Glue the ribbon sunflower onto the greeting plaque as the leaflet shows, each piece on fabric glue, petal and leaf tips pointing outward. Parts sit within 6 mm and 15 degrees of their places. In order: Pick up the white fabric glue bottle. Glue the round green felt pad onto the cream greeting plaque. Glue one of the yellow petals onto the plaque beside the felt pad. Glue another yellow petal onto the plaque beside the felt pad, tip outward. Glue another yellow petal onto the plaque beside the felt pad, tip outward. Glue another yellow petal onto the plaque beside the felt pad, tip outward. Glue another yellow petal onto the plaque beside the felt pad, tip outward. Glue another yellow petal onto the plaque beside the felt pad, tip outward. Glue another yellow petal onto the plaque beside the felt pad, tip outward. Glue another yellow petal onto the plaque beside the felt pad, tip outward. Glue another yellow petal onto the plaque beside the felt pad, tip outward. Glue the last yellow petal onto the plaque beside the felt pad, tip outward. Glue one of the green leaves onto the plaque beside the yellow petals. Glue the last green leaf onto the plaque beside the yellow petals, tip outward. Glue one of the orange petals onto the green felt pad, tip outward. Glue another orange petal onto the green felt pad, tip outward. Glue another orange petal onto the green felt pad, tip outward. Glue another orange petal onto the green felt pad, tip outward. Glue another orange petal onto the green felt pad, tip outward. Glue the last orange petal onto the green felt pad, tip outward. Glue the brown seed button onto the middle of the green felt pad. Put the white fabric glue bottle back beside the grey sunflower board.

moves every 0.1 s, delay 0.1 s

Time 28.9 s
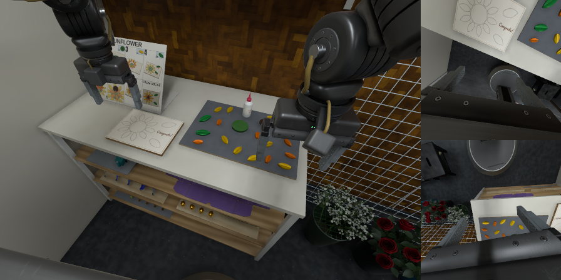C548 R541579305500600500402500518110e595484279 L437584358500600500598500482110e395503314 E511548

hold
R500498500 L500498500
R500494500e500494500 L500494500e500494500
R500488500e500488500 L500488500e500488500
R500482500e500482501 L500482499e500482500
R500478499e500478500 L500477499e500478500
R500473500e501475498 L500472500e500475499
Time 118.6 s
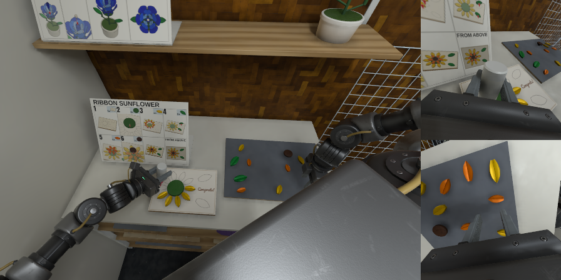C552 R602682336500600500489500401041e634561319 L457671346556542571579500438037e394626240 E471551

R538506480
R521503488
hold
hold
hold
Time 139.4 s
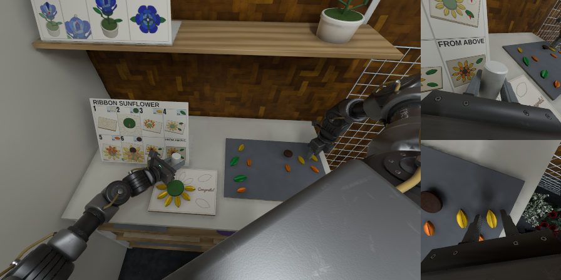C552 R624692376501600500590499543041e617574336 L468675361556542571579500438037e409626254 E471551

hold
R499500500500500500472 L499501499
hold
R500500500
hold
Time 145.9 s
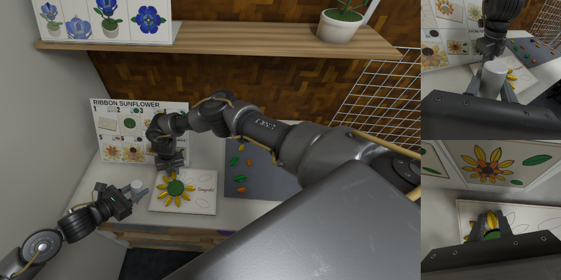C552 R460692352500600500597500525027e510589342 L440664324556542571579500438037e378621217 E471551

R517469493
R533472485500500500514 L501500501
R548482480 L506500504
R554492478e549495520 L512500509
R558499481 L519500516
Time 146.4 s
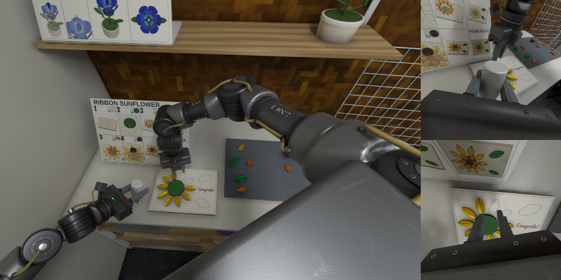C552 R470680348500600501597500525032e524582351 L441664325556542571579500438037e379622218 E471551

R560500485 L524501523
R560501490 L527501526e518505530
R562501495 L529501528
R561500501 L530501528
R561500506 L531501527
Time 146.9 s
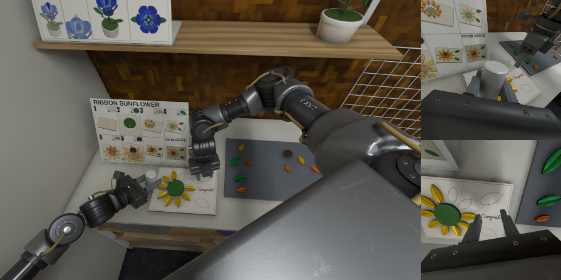C552 R498679342500600501597500525041e550581357 L452664335556542571578500438037e386625230 E471551

R559500510 L530501527
R558500513 L529503527
R558500517 L529506527
R557500520e554486489 L529508526
R557500522 L528510525
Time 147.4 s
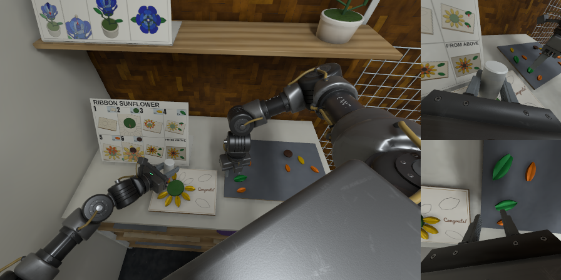C552 R527679347500600501597500525041e579578355 L466666349556542571578500438037e399627244 E471551

R556499523 L525511523
R556499523 L519511518
R555499523 L514509512
R555499523 L507505506
R555500523
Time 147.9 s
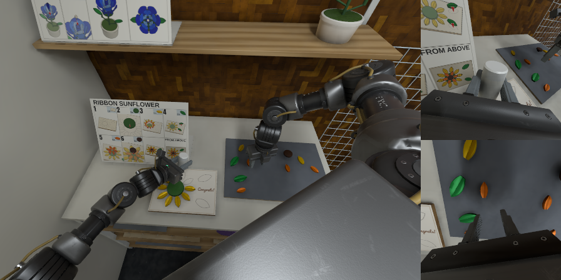C552 R554679358500600500597500525041e601572347 L477671359556542571578500438037e411627254 E471551

R556501522 L499500500
R557502521
R558504519e520493486
R558506516e517494487
R559507513e515496488
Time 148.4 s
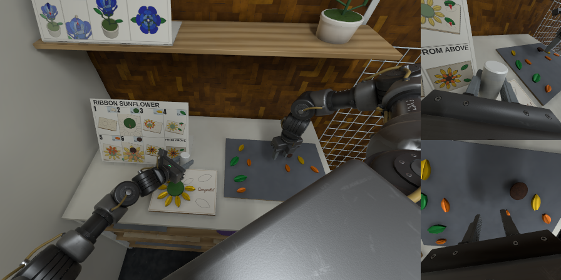C552 R581680368500600500597500525041e615568339 L478671360556542571579500438037e413627255 E471551

R557508510
R550508507
R539507504
R523504502
hold
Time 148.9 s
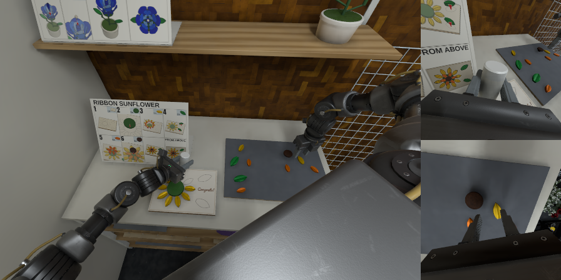C552 R607684373500600500597500525041e620568334 L478671360556542571579500438037e412627255 E471551

hold
hold
hold
R499513501 L501505501
R499524501 L501510501
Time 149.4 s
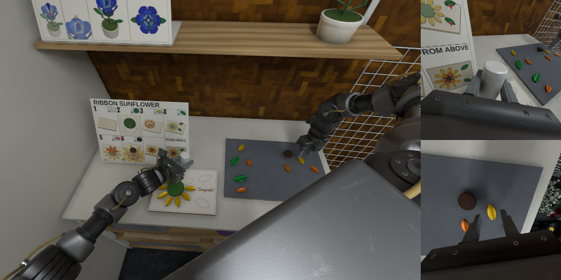C552 R609685373500600500597500524041e621568334 L478672360556542571579500438037e413627255 E471551

R499524501 L501512501
R500515501 L500510501
hold
hold
hold
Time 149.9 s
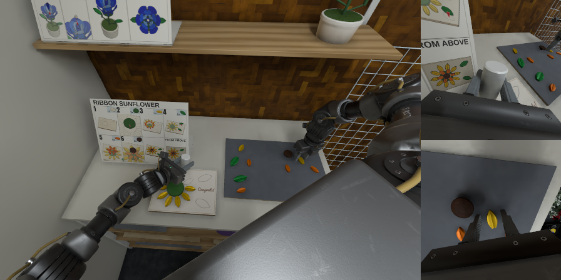C552 R609693373500600500597500525041e617573336 L478676360556542571579500438037e415628255 E471551

R499500500500501500472 L500501499
hold
R500500500
hold
hold
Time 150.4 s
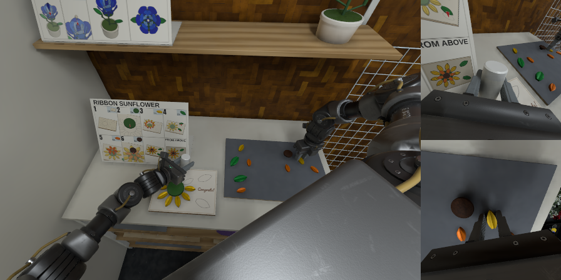C552 R608693373500600500597500524023e617573336 L478676360556542571579500438037e415628255 E471551

hold
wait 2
R499486500 L500490499
R497473500 L498479497
R484464498500503500500 L489471487e473498489
R469466495500505500500 L479473474
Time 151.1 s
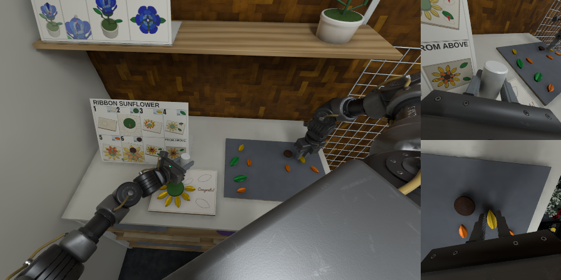C552 R608688373500600500597500524022e619570335 L478672359556542571579500438037e413627254 E471551

R453477493500507500500 L470482463
R444490492500507500500e487498512 L467490459
R440499490499507500500e479505518 L465497457
R441501487499507500500e477505519 L466498458
R442501484499507500500 L466499457
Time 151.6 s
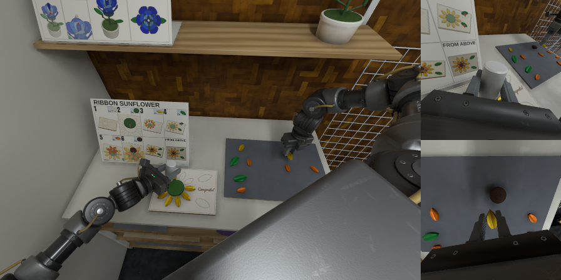C552 R587679371500600501599500513022e617567338 L465665343556542571579500438037e396628239 E471551

R443500482500507500500 L468497458
R443500480500507500500 L472497463
R443500479500507500500 L479498472
R443501478499507500500 L488499485
R443501478499507500500
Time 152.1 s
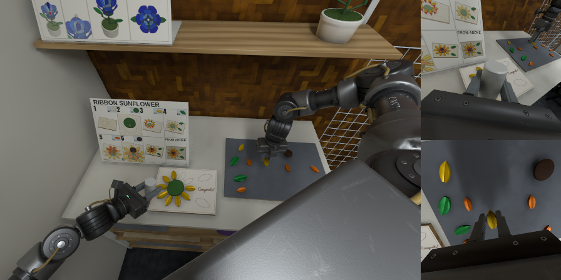C552 R560679362501600501600499501022e605571347 L451663325556542571579500438037e383625221 E471551

R444501479500507500500e457511518
R443500480500507501500e453509517
R443500481500507500500
R442500482500507500500
R442501484500507500500
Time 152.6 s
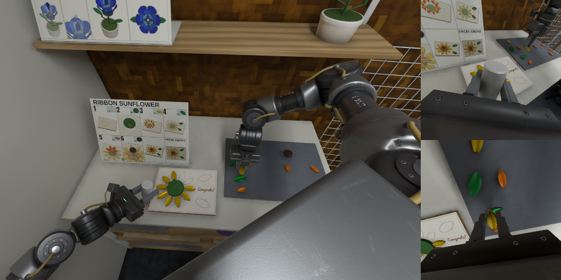C552 R532679352500600500599500490022e583577354 L449663324556542571579500438037e382625219 E471551

R442501487500507500500
R441502491500507500500
R440504495500507500500
R440507500500507500500
R440508504501507500500
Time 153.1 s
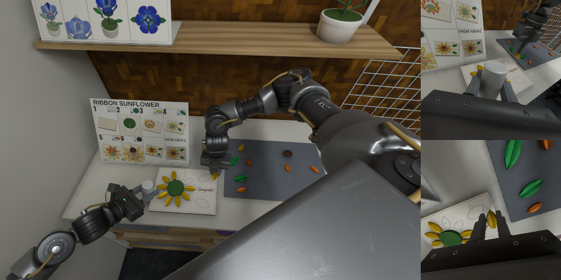C552 R504680346501600500598499478022e556583357 L450663324556542571579500438037e382625219 E471551

R442510508501507500500e443506490
R444511510500507501500
R452510511500506501500
R462508509501504501500
R479505506501502500500
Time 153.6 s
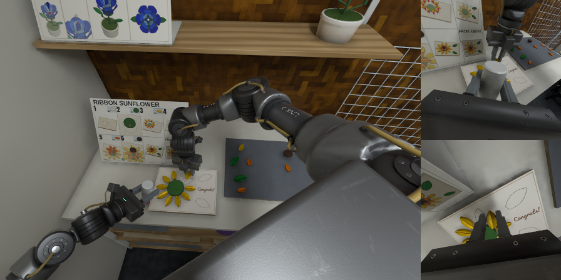C552 R476685350501600499594499467022e529586352 L450663324556542571579500438037e382625219 E471551

hold
hold
hold
hold
R500507500
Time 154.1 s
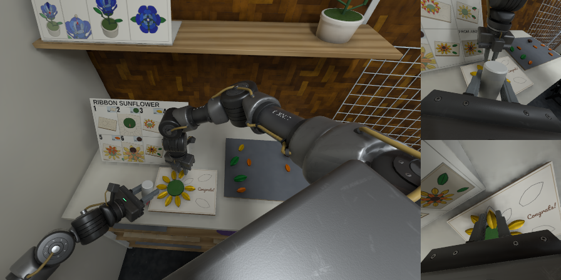C552 R471686352500600500594500465022e523587349 L450663324556542571579500438037e382625219 E471551

R499513500
R500515500
R500511501
R500506500
R500502500500501500510
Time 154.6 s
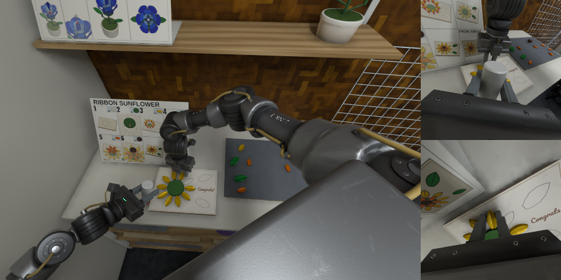C552 R471691352501600500594499465022e522590348 L450663324556542571579500438037e382625219 E471551

R499501500500501500505
hold
hold
R500497500
R501486499
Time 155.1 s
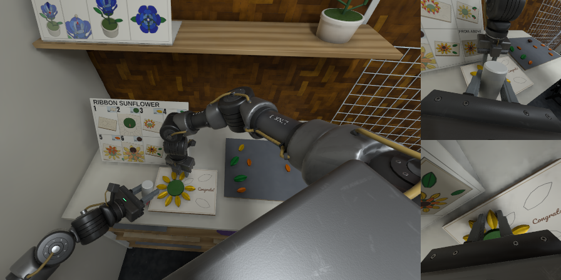C552 R471692352501600500593499464027e522590347 L450663324556542571579500438037e382625219 E471551

R504474499
R519468496500501500500
R537471493500502500514 L501500501
R552482492500503500500 L506500505
R560492494500503500500 L513500510
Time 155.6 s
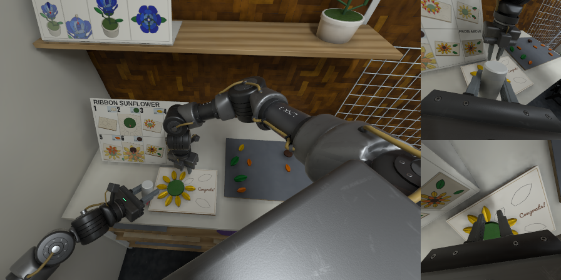C552 R477681350500600501593500463027e531585353 L450663324556542571579500438037e382625219 E471551

R562499503499504500500e558493510 L521501516
R559500514499504500500e556493506 L526502522
R553501527499503500500e550492503 L530502526
R548501537500503500500e543492501 L532502527
R544502545500503500500e536491500 L533502528
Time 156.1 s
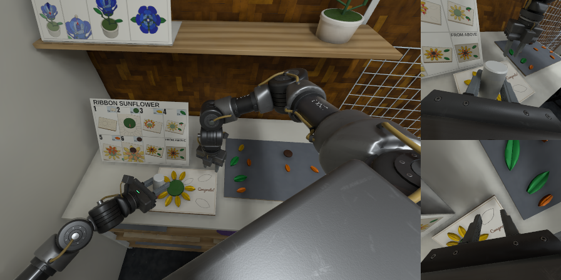C552 R504679354500600500591500458041e558582357 L459664332556542571578500438037e389628228 E471551

R539502548500503500500e526491500 L532503527
R538503549500503500500 L532505527
R539505547500503500500 L531507526
R543508544500504500500 L531510525
R545509540 L529512523
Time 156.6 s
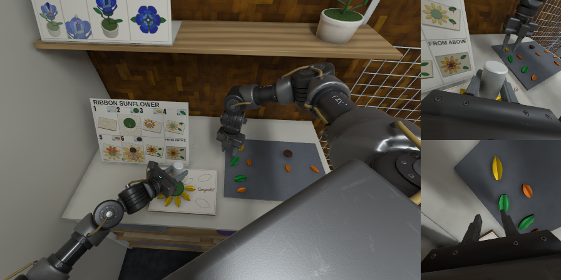C552 R524681376500600500588500453041e572578357 L475666345556542571578500438037e403630242 E471551

R540508533501503500500 L523512518
R532506525 L516509513
R518504514 L508505506
L502501502
hold
